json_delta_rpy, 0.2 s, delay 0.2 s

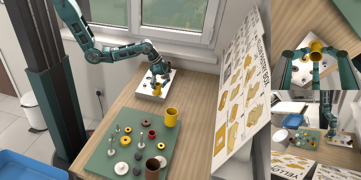R 482 195 100, 0 0 -100, -96 -29 0, 38, tips 0 -28 152, 23 13 153, -24 14 152. Base. Camera 793 -720 810, -35 71 -61, 90 44 -1

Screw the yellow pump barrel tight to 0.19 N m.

{"arm": {"position": {"x": -0.1, "y": 0.4, "z": 0.6}, "rotation": {"roll": -0.1, "pitch": -0.1, "yaw": -21.7}, "grip": 0.15, "thumb": {"thumb_x": 0.0, "thumb_y": 8.5, "thumb_z": -2.3}, "index": {"index_x": -6.9, "index_y": -4.1, "index_z": -3.6}, "middle": {"middle_x": 5.2, "middle_y": -2.4, "middle_z": -3.1}}}
